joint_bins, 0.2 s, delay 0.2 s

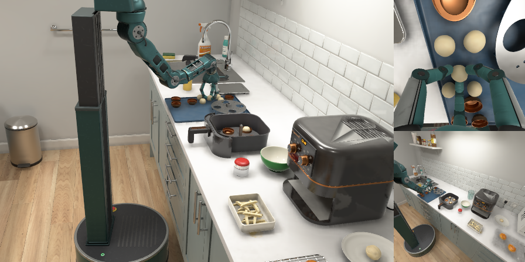R joints -37 33 76 20 -74 151, 487 351 33, -1 0 -100, -39 -92 0, 28, tips 0 -23 152, 19 11 152, -19 11 151. Torso joints 754. Base. Camera 255 -1823 878, 7 90 -44, 100 -5 5

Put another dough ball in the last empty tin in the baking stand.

137 128 157 129 100 134 22 128 127 128 129 128 128 127 128 128 128 128 128 128
